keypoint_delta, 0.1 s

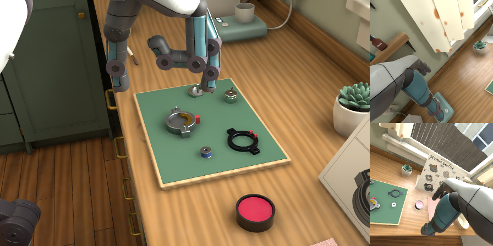R -33 242 437, 0 100 0, 100 0 -9, 60, tips 22 2 154, 22 110 155, 8 54 93. L 121 196 1045, 0 100 0, -100 0 8, 119, tips 22 14 152, 30 -130 154, 6 -130 154. Camera 491, -2 58 82, 100 4 0

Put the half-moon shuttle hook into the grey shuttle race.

R506508553512500498486500500t500510500i500490500m500500500 L500500500500500499500500499
